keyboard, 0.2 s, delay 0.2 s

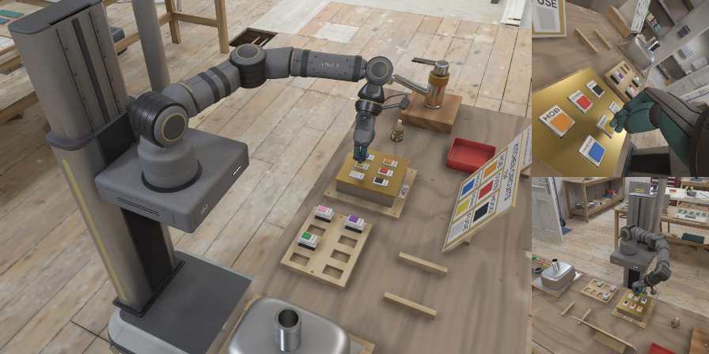R 211 709 862, 0 100 0, -46 0 -89, 0, tips 11 47 100, 17 33 101, 4 33 100. Base. Camera 787, -3 66 75, 100 4 0

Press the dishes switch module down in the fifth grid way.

> a1 f5 thumb -1 -7 3 index 1 5 2 middle 0 3 1
